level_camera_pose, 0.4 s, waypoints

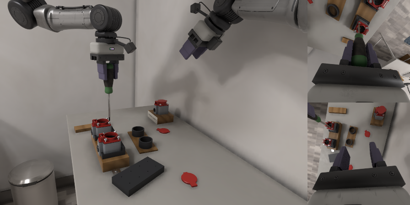R 122 26 642, -48 74 47, 70 -1 72, 50. L -147 111 635, 0 100 0, -73 0 -69, 29. Base. Camera 372, 1 30 95, 100 -4 0
R530507411452574547570499572050 L463528409500600500427500431029 B500500500

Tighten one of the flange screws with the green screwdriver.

L463528409500600500517500401000
